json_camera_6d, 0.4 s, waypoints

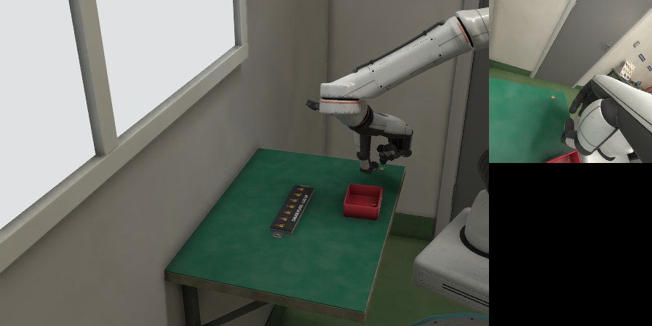R 338 12 1493, 16 84 52, 78 -43 46, 3, tips 24 49 154, 25 85 156, 9 62 105, -14 57 94, -31 55 84. Camera 767, -4 -89 -46
{"arm": {"position": [0.338, 0.012, 1.493], "rotation": [-0.609, -0.330, 0.722, 0.777, -0.434, 0.456], "gripper": 0.003, "thumb": [0.024, 0.049, 0.154], "index": [0.025, 0.085, 0.156], "middle": [0.009, 0.062, 0.105], "ring": [-0.014, 0.057, 0.094], "little": [-0.031, 0.055, 0.084]}}

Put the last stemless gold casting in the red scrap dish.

{"arm": {"position": [0.373, -0.002, 1.570], "rotation": [-0.610, -0.336, 0.718, 0.791, -0.318, 0.523], "gripper": 0.003, "thumb": [0.025, 0.049, 0.154], "index": [0.025, 0.084, 0.157], "middle": [0.009, 0.062, 0.105], "ring": [-0.014, 0.057, 0.094], "little": [-0.030, 0.055, 0.084]}}
